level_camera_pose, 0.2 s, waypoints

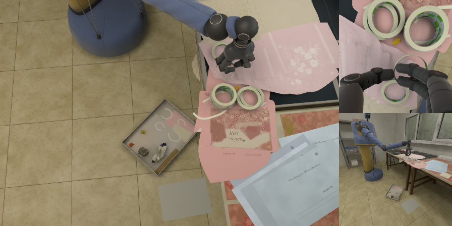R 283 1088 594, 6 100 1, -97 6 -24, 3, tips 0 -14 158, 15 10 160, -15 15 160. Camera 1894, 2 94 34, 100 -2 0
R571772399506600501403506476003t500500500i500500500m500500500

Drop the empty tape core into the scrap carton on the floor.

R570771399505600501403506476000t500502499i500497498m500498499
